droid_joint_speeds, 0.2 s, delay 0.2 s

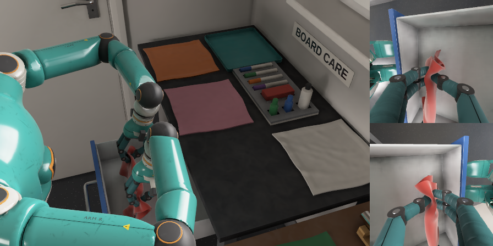R joints 106 54 -75 113 105 -88 -95, 373 -81 792, -32 0 -95, -95 4 32, 1, tips 0 -8 143, 12 9 145, -12 10 145. L joints 99 52 -67 112 -78 95 82, 379 83 793, -33 0 -94, 94 -2 -33, 0, tips 0 7 143, 12 -9 145, -12 -9 145. Torso joints 357. Base. Camera 323 -682 1622, 21 70 -68, 95 -30 -1

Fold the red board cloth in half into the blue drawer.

[0.04, 0.04, 0.06, 0.09, 0.08, -0.03, 0.05, 1.00, 0.000, 0.000, 0.000, 0.000, 0.000, 0.000, 0.000, 0.000, 0.000, 0.05, 0.01, 0.05, 0.08, 0.14, 0.04, 0.14, 1.00, 0.000, 0.000, 0.000, 0.000, 0.000, 0.000, 0.000, 0.000, 0.000, 0.000, 0.000, 0.000, 0.00]
